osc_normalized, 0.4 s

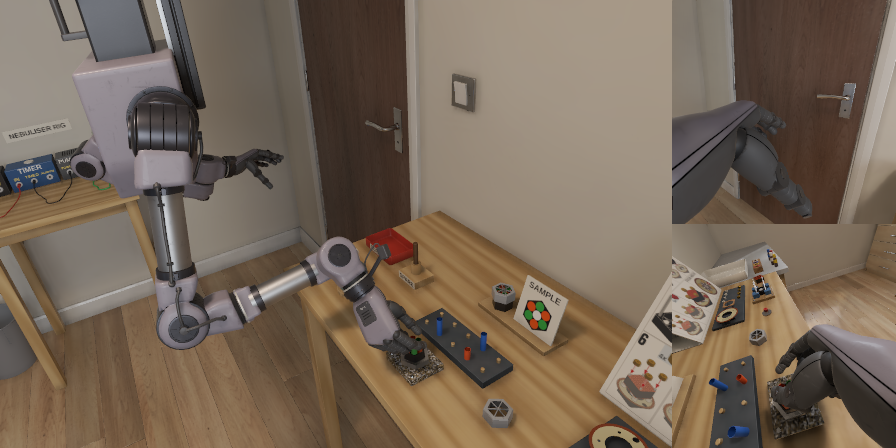R 404 -444 81, 69 -6 -72, -31 -92 -23, 8, tips 15 30 124, 22 63 126, 5 44 74, -11 40 66, -27 37 59. L 287 328 159, 75 -15 -65, -48 -79 -38, 96, tips 15 12 123, 26 -105 124, 5 -106 125, -16 -106 122, -40 -102 103. Base. Camera 106 -1078 753, 22 84 -50, 95 -30 -10

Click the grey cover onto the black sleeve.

[0.093, -0.256, -0.029, -0.046, 0.009, -0.126, 0.48, 0.001, -0.075, 0.000, 0.008, 0.080, 0.001, 0.000, 0.000, 0.000, 0.000, 0.000, 0.000, 0.000, 0.000, 0.000, 0.000, 0.000, 0.000, 0.000, 0.000, 0.000, -1.00, 0.000, 0.000, 0.000, 0.000, 0.000, 0.000, 0.000, 0.000, 0.000, 0.000, 0.000, 0.000, 0.000, 0.000, 0.000, 0.000, 0.000, 0.000]
